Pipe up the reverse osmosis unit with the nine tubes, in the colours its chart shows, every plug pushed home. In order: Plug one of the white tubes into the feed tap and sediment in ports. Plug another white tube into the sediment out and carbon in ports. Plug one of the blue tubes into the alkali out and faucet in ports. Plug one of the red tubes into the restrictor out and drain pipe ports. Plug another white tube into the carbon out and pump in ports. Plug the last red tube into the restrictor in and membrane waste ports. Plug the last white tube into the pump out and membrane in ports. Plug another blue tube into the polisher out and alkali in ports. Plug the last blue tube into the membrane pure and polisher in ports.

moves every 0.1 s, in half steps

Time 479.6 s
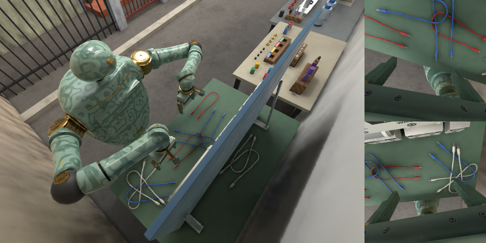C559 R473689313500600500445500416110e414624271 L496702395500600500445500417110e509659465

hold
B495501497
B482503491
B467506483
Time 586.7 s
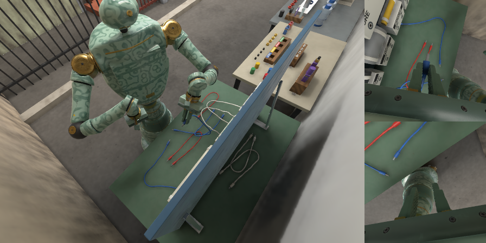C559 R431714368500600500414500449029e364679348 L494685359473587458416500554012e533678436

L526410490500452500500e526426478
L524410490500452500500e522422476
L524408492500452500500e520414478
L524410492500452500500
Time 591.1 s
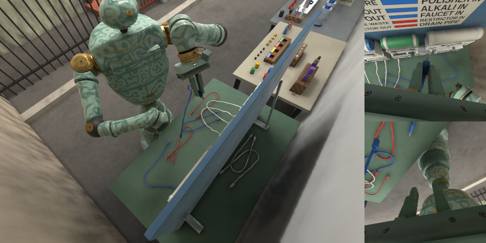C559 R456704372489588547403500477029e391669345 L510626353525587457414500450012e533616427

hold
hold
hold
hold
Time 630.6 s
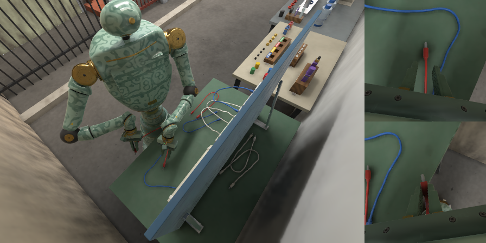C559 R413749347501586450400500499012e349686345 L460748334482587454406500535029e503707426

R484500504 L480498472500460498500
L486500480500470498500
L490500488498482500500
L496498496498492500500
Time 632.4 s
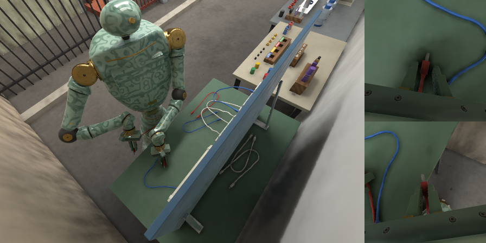C559 R412749347501586450400500499012e347686346 L457762328508586450401500484029e485706419

L502512500500500500500
hold
hold
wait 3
L500506502
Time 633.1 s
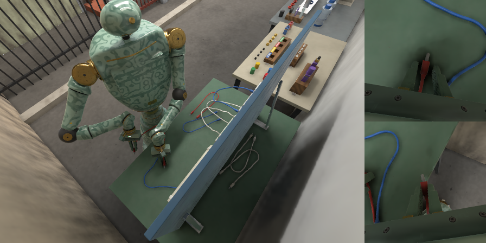C559 R412749348501586450400500499012e347686346 L457762328507586450401499484029e485706419

L500500502502500498471
hold
hold
hold
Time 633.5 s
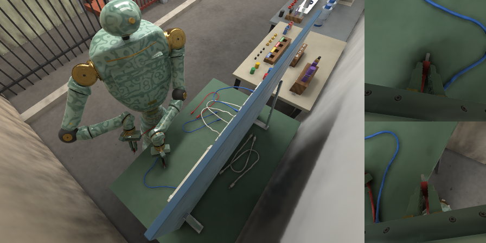C559 R412749347501586450400500499012e347686346 L457762328508587451401500484013e485706419

L502500500
L500498498e524490486
L500498498498500500500e544476471
L500496498e549468465
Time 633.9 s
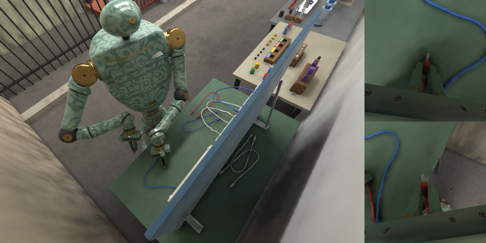C559 R412749347501586450400500499012e347686346 L457762328508586450401501484012e489703416

Le545462461
L500496498e539458459
Le533452457
Le525450458
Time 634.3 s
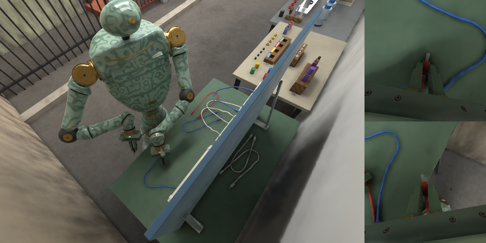C559 R412749347501586450400500499012e347686346 L457762328508586450401500484012e498695408

L498498498500500502500e519446458
L496496498e511444456
Le505442458
R500498500 L498496500e499442460
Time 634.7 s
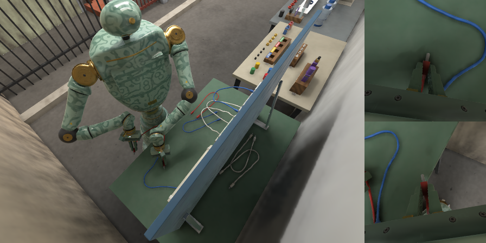C559 R412749347501586450400500499012e347686346 L457762328508586450401500484012e500683399

R502490494502496500500 L500488500e502456472
R506478486502492500500 L502478504502498500500e510474488
R512458472502484500500 L506460508502496500500e522476494
R517438458502478500500 L510440512500492500500e532468493
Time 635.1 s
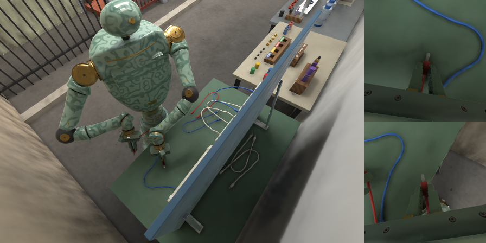C559 R413745344504587451400500493012e346682343 L458758329509587451402500483012e503676395

R521420446504472500500 L516420520502486500500e542458493
R525410438504466502500 L522408528504482502500e548450495
R527404434504464502500 L529398536504476502500e550442497
R527402434504464502500 L533392539504472500500e544436497
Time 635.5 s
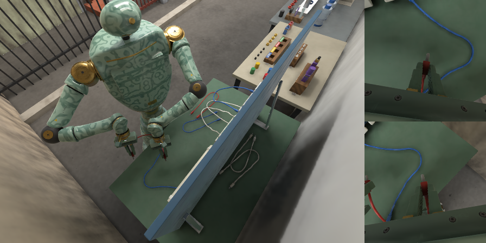C559 R418726331514589456405500470012e341667338 L462739334514588454405499470012e513665394

R527402434504464500500 L535390543506472500500e542430499
R525402434502464500500 L535390545506472502500e540422501
R523408438502466502500 L537390545504470502500
R521418444502470502500 L537392543504470502500e528402506
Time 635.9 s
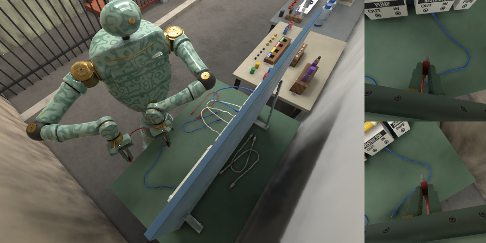C559 R423706317524590463416500446012e338654335 L470716344521589460413499451012e522649395

R517436458502476502500 L531402540506474502500e520402508
R512456472500484502500 L527416536506478502500e514414512
R506478484500492500500 L518438526504484500500
R502492494500496500500 L512460516502488500500
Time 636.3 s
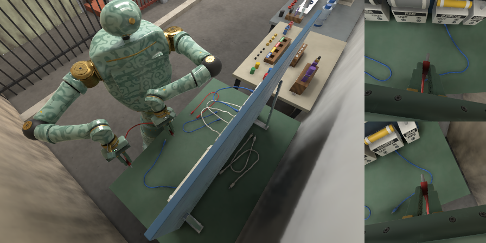C559 R426696310527591468423500436012e339650334 L476699351526591467422500438012e526631397

L506480508
hold
hold
hold
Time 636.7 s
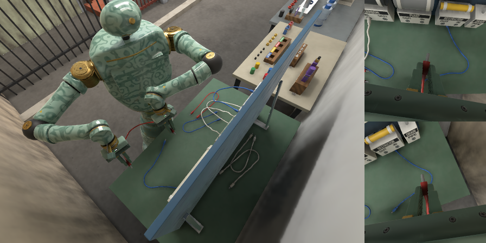C559 R426696309528591468424500435012e339650334 L477696352527591468424500435012e526629398

hold
hold
hold
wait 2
R498498502
